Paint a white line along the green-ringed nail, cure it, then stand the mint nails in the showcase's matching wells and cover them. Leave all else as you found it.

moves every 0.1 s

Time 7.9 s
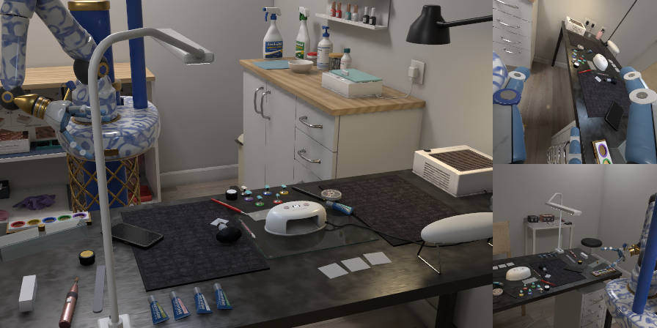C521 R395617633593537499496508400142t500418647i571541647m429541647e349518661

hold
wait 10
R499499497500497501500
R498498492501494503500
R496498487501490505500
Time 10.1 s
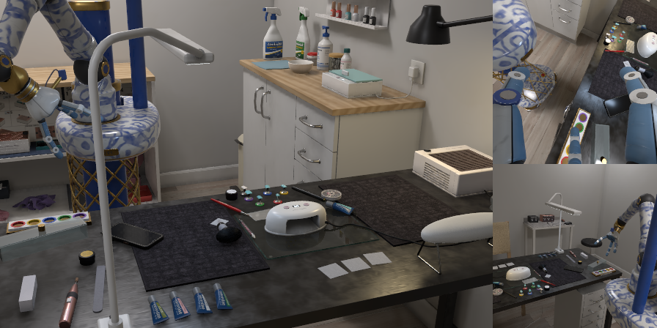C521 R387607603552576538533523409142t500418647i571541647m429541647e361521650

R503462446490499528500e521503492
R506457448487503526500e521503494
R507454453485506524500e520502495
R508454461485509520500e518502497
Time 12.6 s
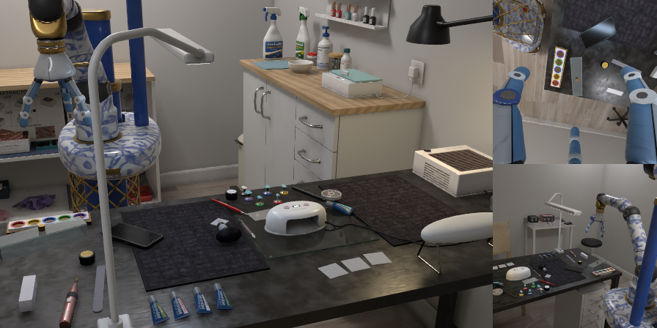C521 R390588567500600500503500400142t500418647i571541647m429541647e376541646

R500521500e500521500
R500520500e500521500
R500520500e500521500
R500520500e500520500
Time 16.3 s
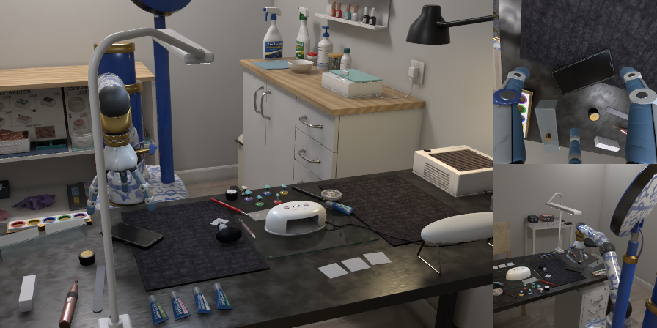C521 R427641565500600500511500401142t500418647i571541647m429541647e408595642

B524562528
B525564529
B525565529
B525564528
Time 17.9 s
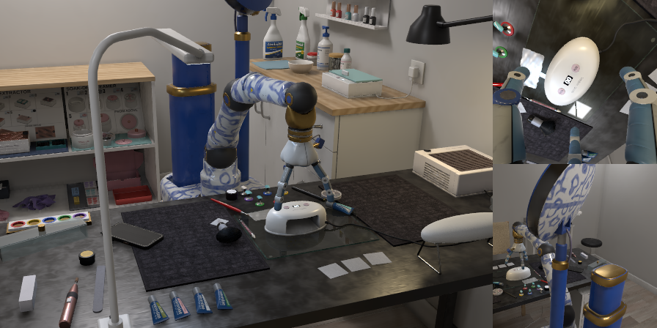C521 R531642574500600500532500405142t500418647i571541647m429541647e496595645

hold
R501504502
R502510504
R502517506500501500500
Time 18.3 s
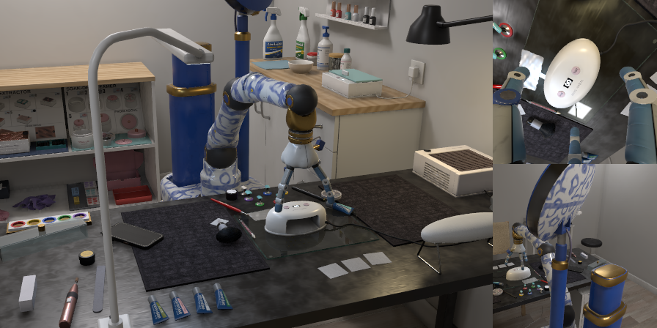C521 R532644575500600500532500405142t500418647i571541647m429541647e496594646

R503522507
R502524505
R501523502
R500518501
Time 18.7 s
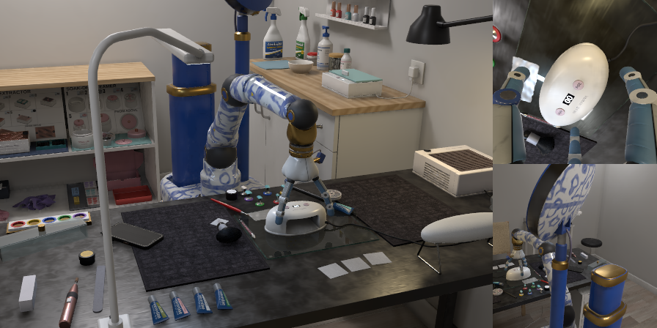C521 R532654577499600500531500405142t500418647i571541647m429541647e495592648

R500513501
R500507500
hold
hold
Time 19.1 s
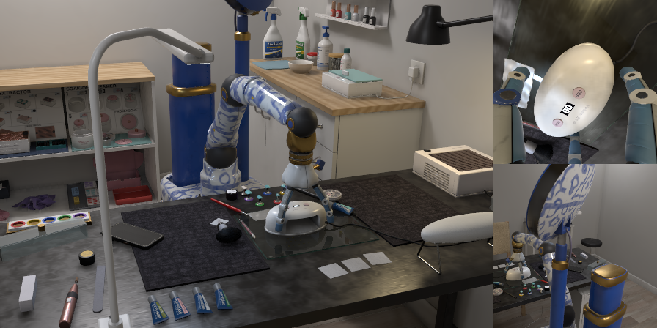C521 R532657577500600500531500405142t500420647i570540647m430540647e494592648

Rt500503500i498499500m502499500
Rt500505500i496498500m504498500
Ri496498500m504498500
Rt500504500i496498500m504498500
Rt500503500i496498500m504498500
Rt500503500i496498500m504498500
Rt500503500i497498500m503498500
Rt500503500i497498500m503498500
Rt500503500i497498500m503498500
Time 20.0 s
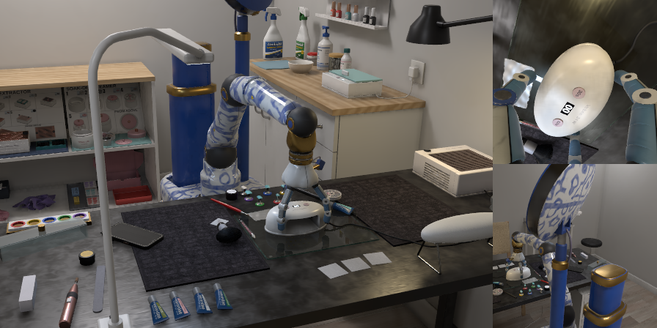C521 R532657577500600500531500405126t500428647i561535647m439536647e494592648

Rt500503500i497498500m503498500
Rt500503500i497498500m499500500
Rt500503500i497498500
Rt500503500i497498500
Rt500503500i501500500
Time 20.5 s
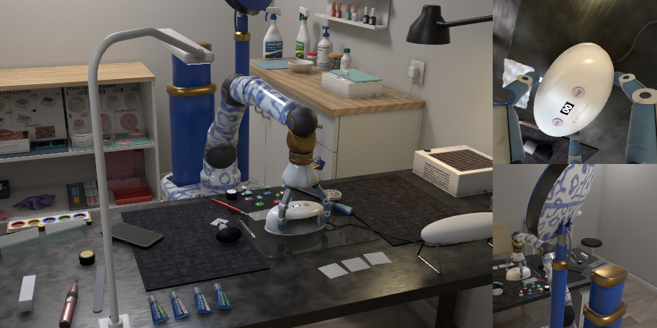C521 R533657577500600500531500405121t500433647i558533647m438536647e494592648

Rt500503500
hold
Rt500502500
Rt500502500i501501500
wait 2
Rt500501500
Rt500498500i499499500m501499500
Rt500502500i493496501m508496501
Rt500508501i486492502m515492503
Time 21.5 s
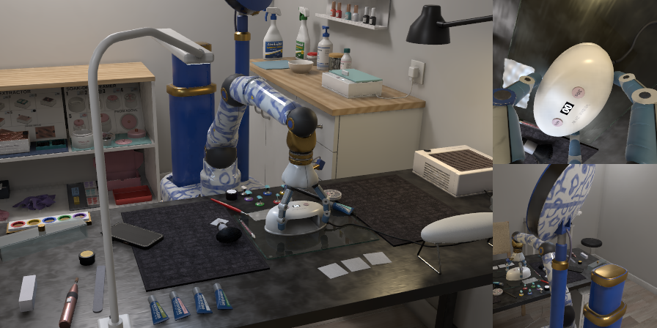C521 R532657577500600500531500405118t500436647i559534647m439535647e494592648

Rt500513500i481489501m519489502
hold
Rt500512500m517490501
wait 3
R500495501
R500491500500501499500
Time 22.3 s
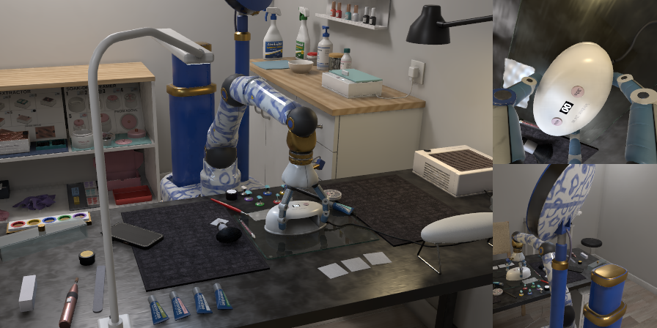C521 R532657577500600500531500405113t500438647i556532648m442533648e495592648

R500490499500505499500
R501492498500509500500
R502495498500513501500
R502497498500516500500
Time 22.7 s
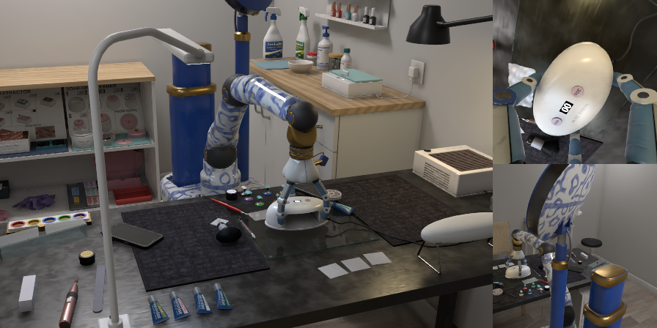C521 R533654576500600500522500402113t500438647i556532648m442533648e495593648

R502499497500518500500
R502499497500518500500
R503499497500518500500
R502498497500518500500
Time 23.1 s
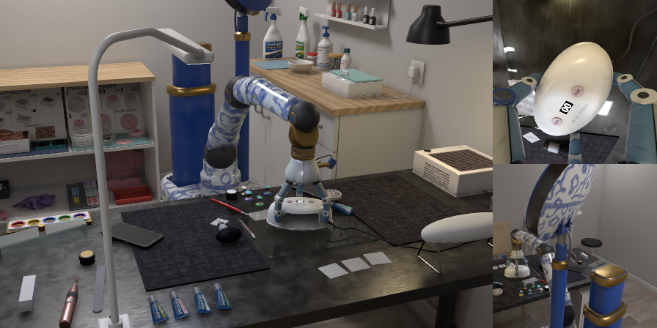C521 R534653575500600500492500400113t500438647i556532648m442533648e497594647

R503499497500518500500t500513500i484490500m516489501
R502499497500518500500
R502499497500518500500
R502499497500518500500
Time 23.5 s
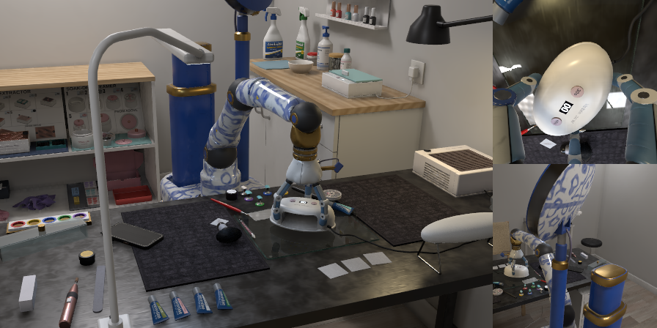C521 R535653574500600500465500406113t500438647i556532647m442533648e499595646

R503499498500518500500
R502499498500518500500
R501499499500518500500
R502499501500518500500
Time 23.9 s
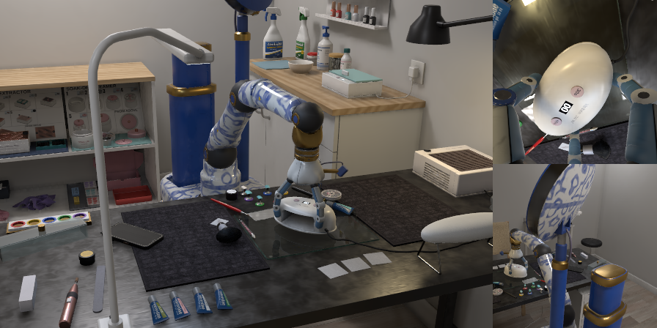C521 R536653573500600500441500419113t500438647i556532647m442533648e501596646

R502499502500518500500
R502499502500518500500
R501500502500518500500
R502499502500518500500
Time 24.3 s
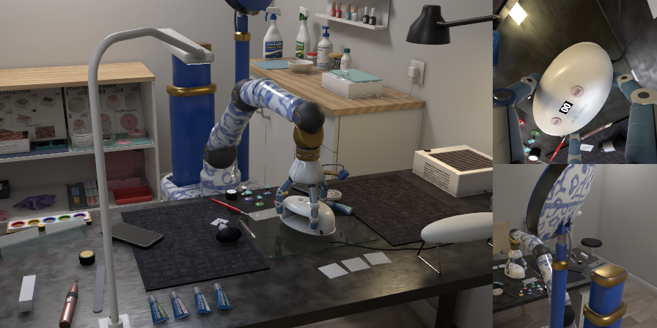C521 R537653574500600500421500438113t500438647i556532647m442533648e502596647

R501499502500518500500i485489501m516490501
R501499502500518501500
R501499502500518500500
R502499502500518500500
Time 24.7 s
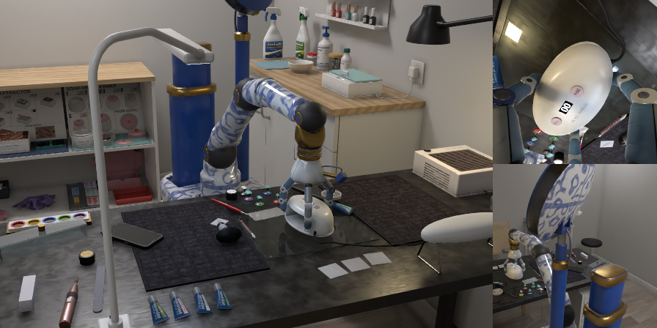C521 R537653574500600500408500462113t500437647i556531647m442533648e504595648

R501499502501518500500
R501500502501517500500
R501503502500512500500
R501505502500508500500m514489501
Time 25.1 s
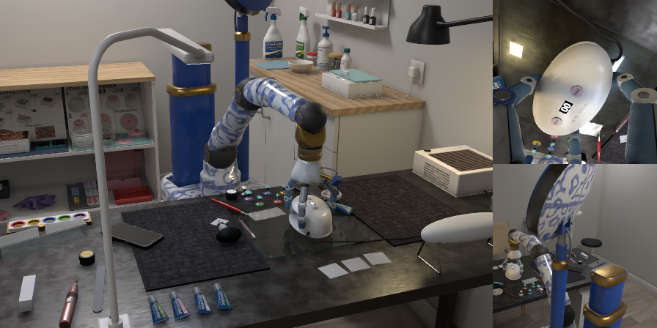C521 R538654575500600500401500485113t500437647i556531647m442533648e505595649

R500507500500504500500
R500508500t500510501i488493501m511492501
Rt500504501i496498501m504498501
Rt500499500i501500500m500501500
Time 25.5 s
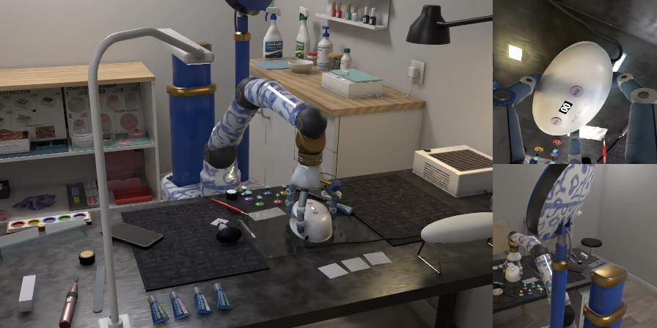C521 R538657575500600500401500488113t500436647i556531647m442533648e505595649

R499500500t500499500i501501500m499501500
Rt500498500i502501500m498501500
Rt500498500i502501500m498501500
R500500500t500493500i505503500m495503500
Rt500488500i510506500m490506500
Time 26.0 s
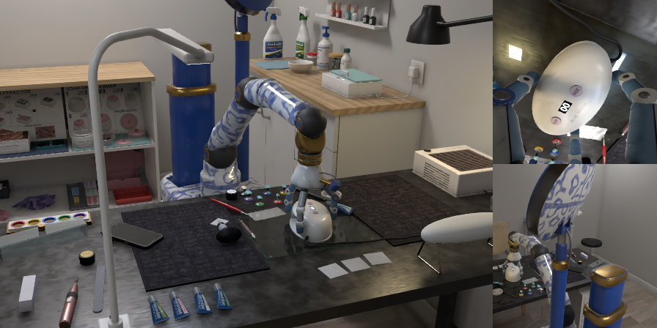C521 R538657575500600500401500488124t500430647i561534648m438536648e505595649

Ri511507499m491506499
Rt500492500i508506499m494504499
Rt500495499
hold
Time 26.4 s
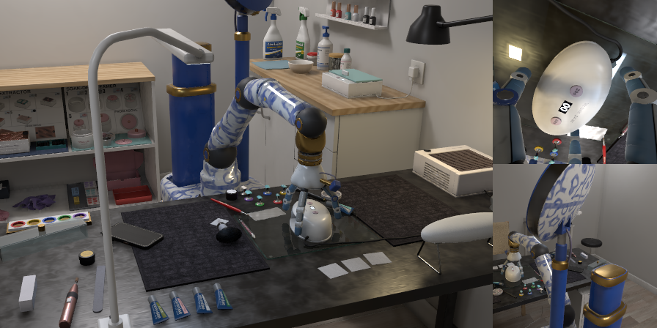C521 R538657575500600500401500488142t500419647i571541647m430541647e505595649

Rt500498500m499500500
hold
hold
hold
R500494500
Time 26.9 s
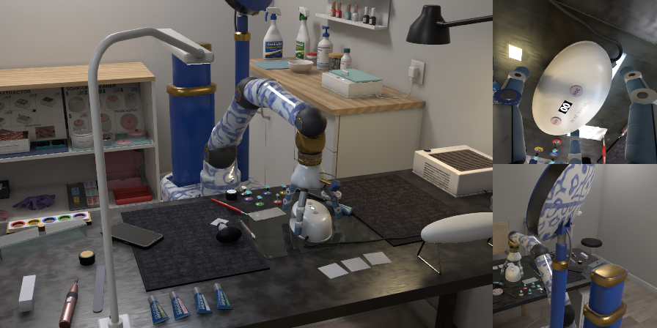C521 R538657575500600500401500488142t500418647i571541647m429541647e505595649

R500487500
R500476500
R497468501500499500500t500503500i497499500m502499500
R485471507500494500500t500509500i492496500m507496500
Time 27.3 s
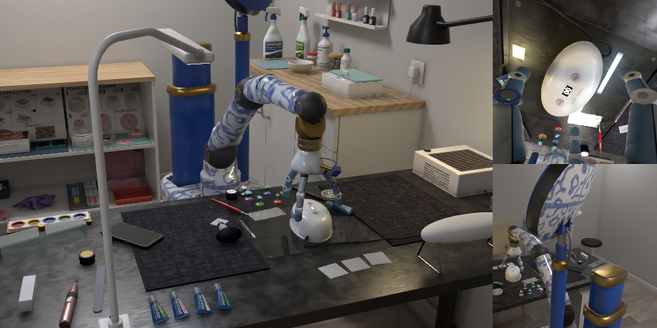C521 R537646576500600500401500486142t500420647i569540647m430540647e505595649

R471480515500489500500t500512500i490494500m510494500
R463490520500485500500t500511500i490494500m509495500
R459497521500484500500t500508500i490494500m509495500
R458500521500483500500t500506500i490494500m509495500
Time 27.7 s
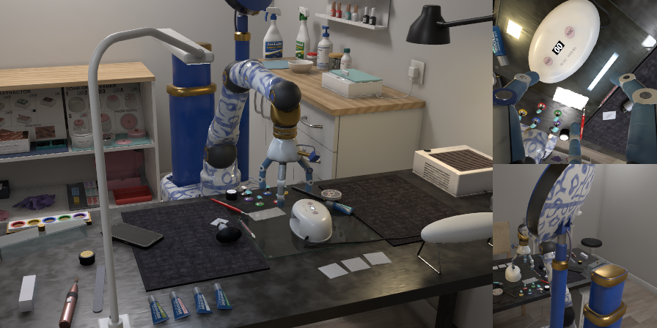C521 R521643584501600499406501465117t500433647i557533647m442533647e495585660

R458500521500483501500t500505500i490494500m509495500
R458500522501483501500t500505500i490494500m509495500
R458500521501483501500t500506500i490494500m509495500
R457501521500483500500t500507500i490494500m509495500
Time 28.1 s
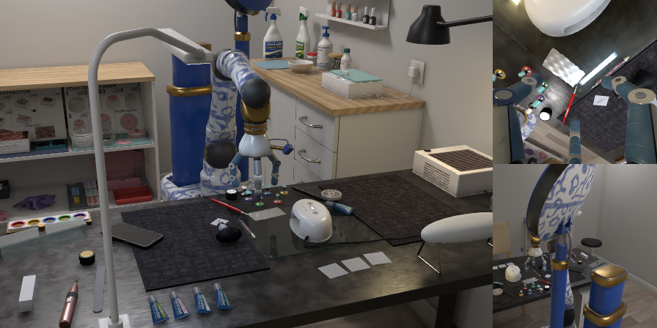C521 R503643594500600499419500442095t500440647i545526647m453527647e487578672

R460505520500484500500t500508499i490494497m509495499
R468515517501487501500t500509499i490494493m510494497
R478523511501491501500t500509499i490494489m510494493
R489522505t500509500i489494488m510494489
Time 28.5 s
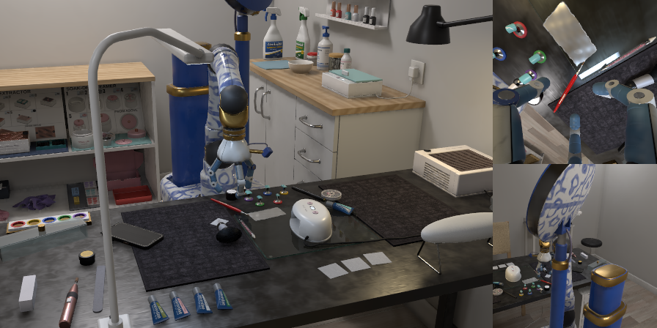C521 R491649600500600500429500429072t500449646i533519641m463521644e482576680

R496515502t500510496i490494492m511494488
R500508500t500512492i490495496m510494492
R500502500t500512489i491495499m510494496
Rt500512490i495497500m509495499
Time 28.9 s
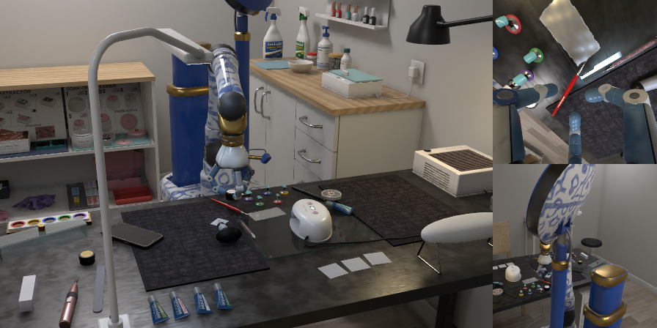C521 R490653601500600500430500429041t500465637i521512633m477513633e482576680

Rt500510494i497498500m505497500
Rt500508497m503498500
Rt500506499
Rt500505500
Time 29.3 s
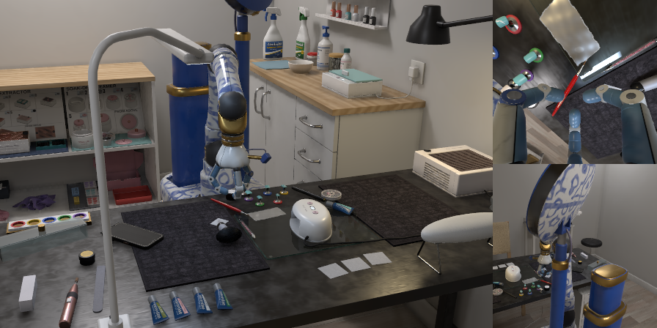C521 R490653601500600500430500429029t500475633i519511633m481511633e482576680

Rt500504500
R500501500t500504499i498499499m502499499
R500505501t500502500i499500500m501500500
R501511503500499500500t500501499i497498499m503499499
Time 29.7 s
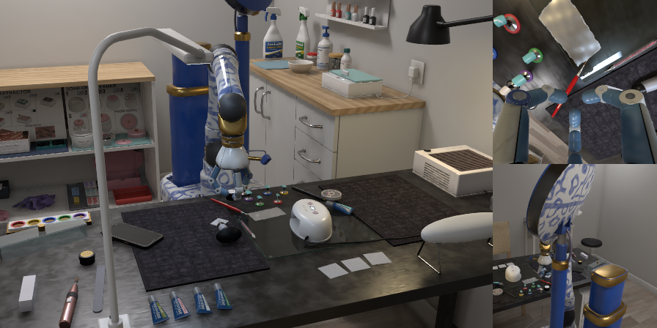C521 R490655601500600500430500429025t500479632i518510632m482510632e482576680

R501516504t500500501i501500500m499500500
R501520504i501500500m499500500
R500519503
R500515501
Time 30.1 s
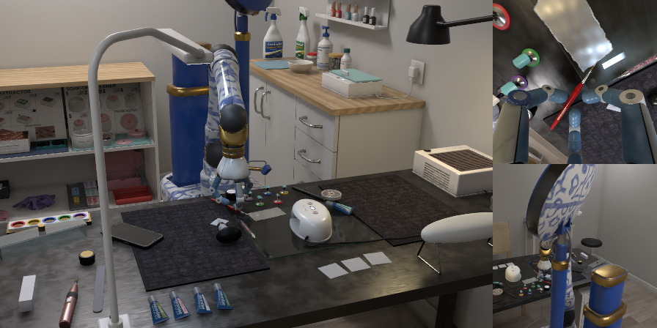C521 R491663602500600500430500428026t500479633i518510632m482510632e482576679

R500512500t500500499
R500510500
hold
R500501500
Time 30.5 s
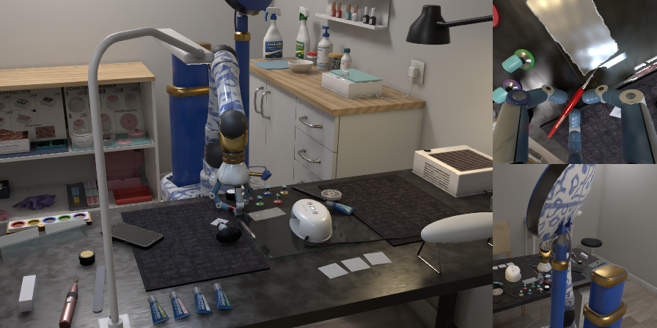C521 R491666602500600500430500428026t500479632i518510632m482510632e483576678

Rt500503500i498499500m502499500
Rt500505500i496498500m504498500
hold
Rt500504500i496498500m504498500
Rt500503500i496498500m504498500
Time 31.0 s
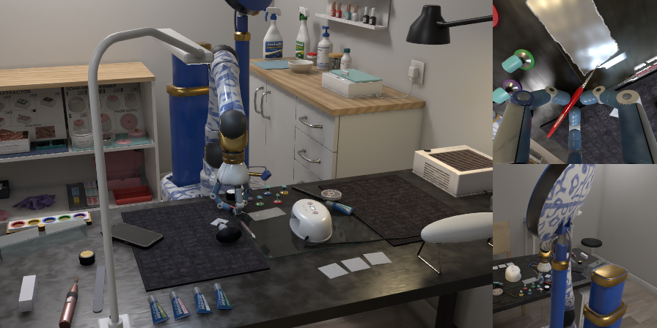C521 R491666602500600500430500428017t500484632i515508632m485508632e483576678

Rt500503500i496498500
Rt500504500i496498500m504498500
Rt500499500i496498500m504498500
Ri496497500m504497500
